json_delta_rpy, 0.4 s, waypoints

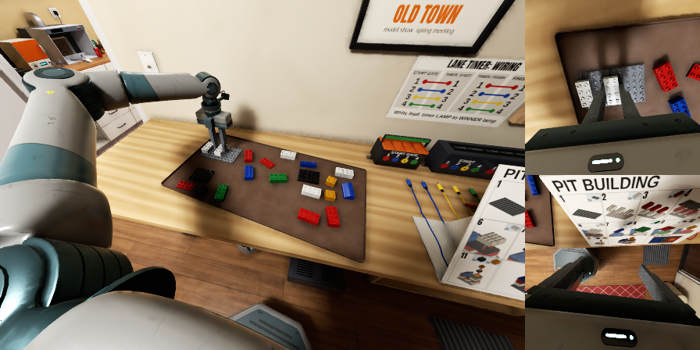R 414 -437 254, 0 0 -100, 0 -100 0, 128. L 628 444 33, 0 0 -100, 6 -100 0, 30. Base. Head 23 46. Camera 127 31 500, 64 27 -71, 39 -92 0

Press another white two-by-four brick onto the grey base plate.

{"right": {"position": {"x": 1.0, "y": -0.1, "z": -0.5}}, "left": {"position": {"x": -0.3, "y": -0.2, "z": -13.5}, "rotation": {"roll": -0.1, "pitch": 0.3, "yaw": 0.0}, "grip": 0.16}}
